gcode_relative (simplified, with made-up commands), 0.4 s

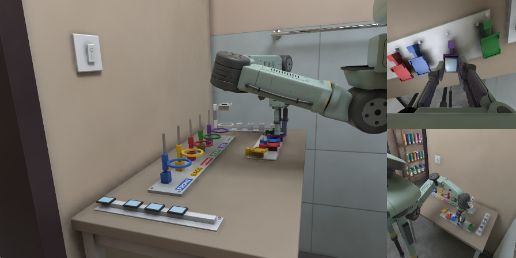R 485 -284 54, 0 0 -100, -22 -98 0, 28. Base. Camera 313 834 324, 42 -88 -22, -90 -42 -5

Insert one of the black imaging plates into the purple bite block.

G91 G1 X0.0 Y0.0 Z0.0 A0.0 B0.0 C0.0 S43.1
